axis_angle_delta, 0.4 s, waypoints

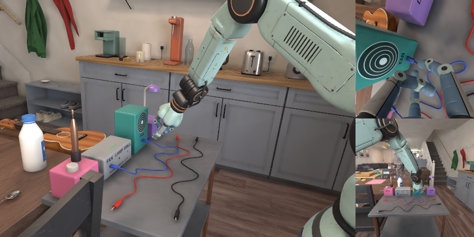R 509 -442 81, 56 -21 -80, -76 26 -59, 24, tips 0 28 102, 14 8 146, -14 8 146. Base. Camera 242 441 471, 19 -92 -34, -97 -23 6

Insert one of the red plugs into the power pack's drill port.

position: -4.4 -5.4 0.4; rotation: -0.02 0.02 -1.00 25.5; gripper: 2.4; thumb: 0.0 0.0 0.0; index: 0.0 0.0 0.0; middle: 0.0 0.0 0.1
